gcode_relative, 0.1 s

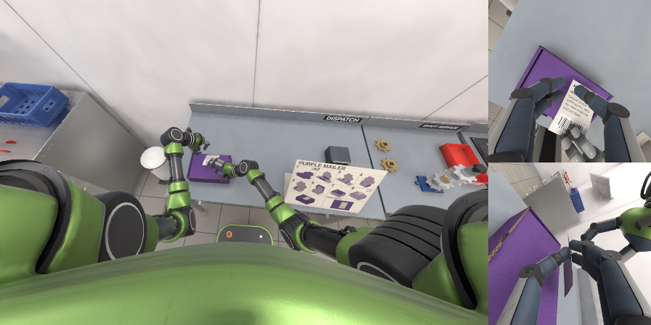R 468 213 161, 33 94 -12, 34 0 94, 0, tips 0 -6 145, 12 8 146, -12 7 147. L 547 271 178, 18 0 -98, 49 -86 9, 14, tips 0 16 145, 12 -15 147, -12 -15 146. Base. Camera 96 5 962, 44 3 -90, 7 -100 0

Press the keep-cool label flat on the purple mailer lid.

T1 G91 G1 X-2.7 Y0.1 Z-4.7 A0.3 B3.5 C0.1 S0.6
T2 G91 G1 X0.0 Y0.0 Z0.0 A0.0 B0.0 C0.0 S14.3
